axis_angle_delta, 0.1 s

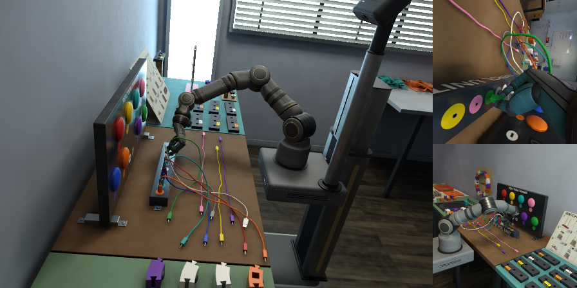R 562 85 67, 58 26 -77, -50 86 -8, 0, tips 13 31 104, 13 48 106, 5 38 53. Base. Camera 474 1201 734, -7 -88 -48, -99 2 12

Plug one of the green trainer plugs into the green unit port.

position: 0.1 -0.2 -1.0; rotation: -0.90 0.27 -0.35 0.5; thumb: 0.5 3.1 -1.7; index: 0.7 -3.2 -2.0; middle: 0.0 0.0 0.0
base: 0.0 0.0 0.0
